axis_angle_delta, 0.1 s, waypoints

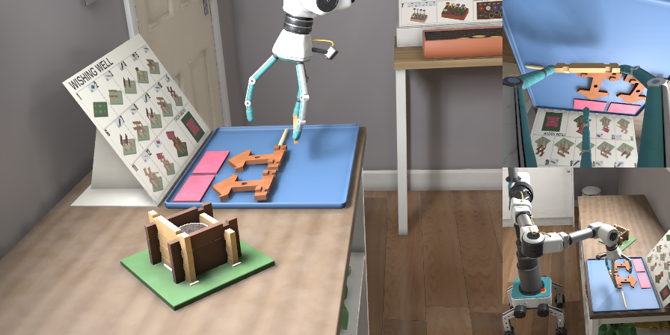R 561 -475 889, 26 3 -97, 37 92 12, 129, tips 0 -74 200, 66 40 200, -53 31 201. Base. Camera 315 948 1383, 20 -90 -38, -98 -18 -10

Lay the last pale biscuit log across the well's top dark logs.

position: 1.7 9.2 1.1; rotation: 0.02 0.03 1.00 7.7; gripper: 11.4; thumb: 0.0 1.0 0.1; index: -1.1 -1.2 0.2; middle: 0.0 0.0 0.0
base: 0.0 0.0 0.0
